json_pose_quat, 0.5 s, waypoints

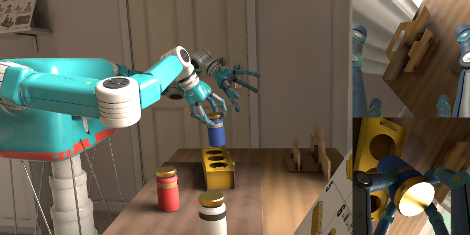R 525 18 187, 44 30 -84, 89 -25 38, 48, tips 0 -30 123, 30 0 122, 0 31 123, -31 0 123. L 623 151 244, 74 -33 -58, -41 -91 -1, 126, tips 0 72 123, 72 0 123, 0 -73 123, -68 0 126. Base. Camera 659 -994 364, -24 96 -16, 97 23 -7
{"right": {"position": [0.525, 0.018, 0.187], "rotation": [0.025, 0.741, 0.611, 0.278], "gripper": 0.048, "thumb": [0.000, -0.030, 0.123], "index": [0.030, 0.000, 0.122], "middle": [0.000, 0.031, 0.123], "ring": [-0.031, 0.000, 0.123]}, "left": {"position": [0.623, 0.151, 0.244], "rotation": [0.092, 0.869, -0.187, 0.448], "gripper": 0.126, "thumb": [0.000, 0.072, 0.123], "index": [0.072, 0.000, 0.123], "middle": [0.000, -0.073, 0.123], "ring": [-0.068, 0.000, 0.126]}, "base": [0.000, 0.000, 0.000]}

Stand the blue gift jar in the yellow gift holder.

{"right": {"position": [0.520, 0.043, 0.185], "rotation": [0.016, 0.723, 0.632, 0.279], "gripper": 0.033, "thumb": [0.000, -0.012, 0.116], "index": [0.008, -0.002, 0.114], "middle": [-0.001, 0.008, 0.114], "ring": [-0.007, -0.002, 0.113]}, "left": {"position": [0.623, 0.151, 0.245], "thumb": [0.000, 0.073, 0.123], "ring": [-0.073, 0.000, 0.123]}}
